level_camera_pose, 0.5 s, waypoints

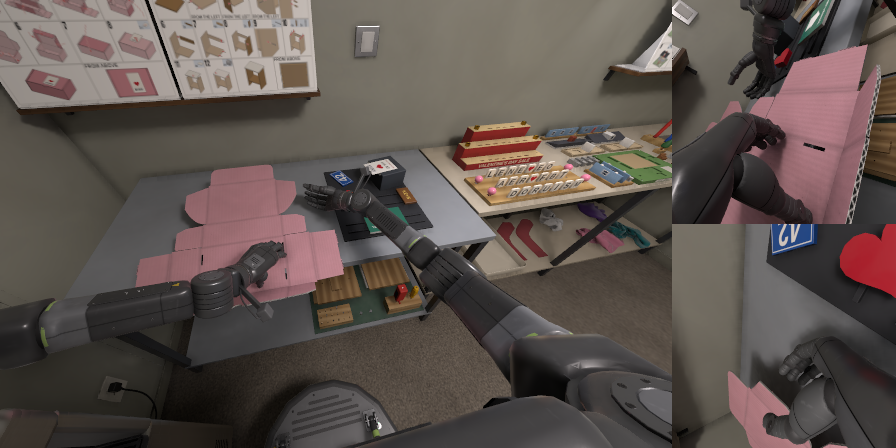R -91 482 616, -96 -17 22, 1 78 63, 50, tips 15 14 124, 20 79 125, 4 79 125, -12 80 121, -28 82 110. L -180 559 345, -8 93 36, -51 28 -82, 90, tips 15 6 125, 21 -99 126, 4 -99 125, -12 -100 122, -28 -100 105. Base. Head -12 44. Camera 1380, 1 73 68, 100 -1 0
R477620404404483522501578563050t500500500i500500500m500500500r500500500l500500500 L455640336492593536449528418090t500500500i500500500m500500500r500500500l500500500 B500500500 E500500

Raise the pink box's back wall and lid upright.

Rt500501500 L455640336491590543449533420090t501501499
